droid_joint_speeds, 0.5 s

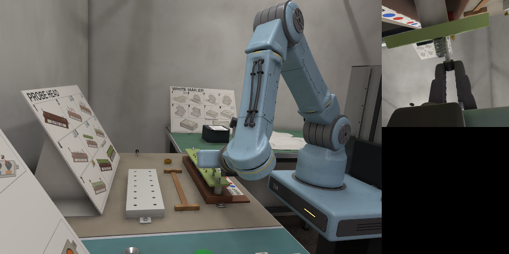R joints -20 43 17 116 -94 109 -47, 447 68 96, 3 -93 -37, 100 3 1, 12. Torso joints 448. Base. Camera 680 713 306, -22 -96 -17, -97 22 7

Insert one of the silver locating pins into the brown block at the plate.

[0.00, 0.13, 0.00, -0.01, -0.01, -0.06, 0.14, 1.00, 0.000, 0.000, 0.000, 0.000]
